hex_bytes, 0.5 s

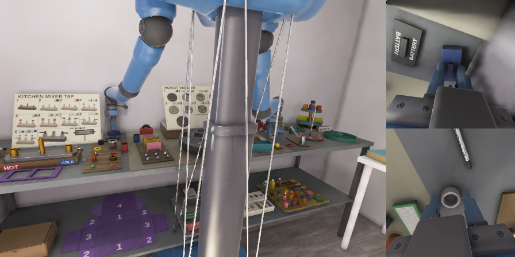R 558 395 1307, 0 100 0, 98 0 20, 44. L -502 372 1247, 0 100 -1, -46 1 89, 24. Base. Camera 422, 1 28 96, 100 -4 0

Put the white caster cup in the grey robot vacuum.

8047FF808800800800C517FC80787680180080FFFF800800800
